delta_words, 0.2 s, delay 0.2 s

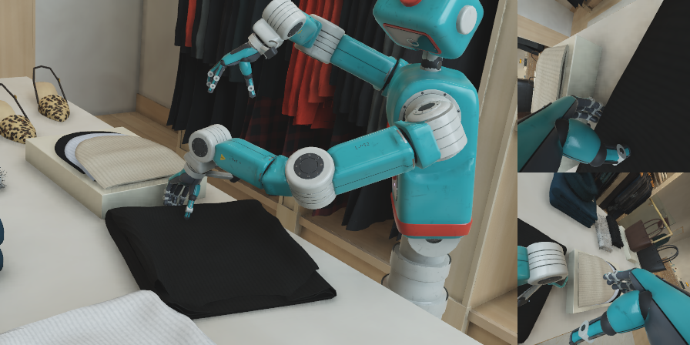R -13 328 1282, 0 100 0, -100 0 8, 63, tips 10 -8 81, 14 69 82, 3 70 83, -8 70 80, -19 69 68. L -83 563 1243, -14 95 -28, 40 -21 -89, 45, tips 10 -4 82, 14 -58 83, 3 -58 83, -8 -59 80, -19 -55 72. Camera 580, 4 35 94, 99 -11 0

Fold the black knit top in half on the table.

R right 0 tipaway 0 L right 0 close 13t500493500i500506500m500508500r500508500l500505500
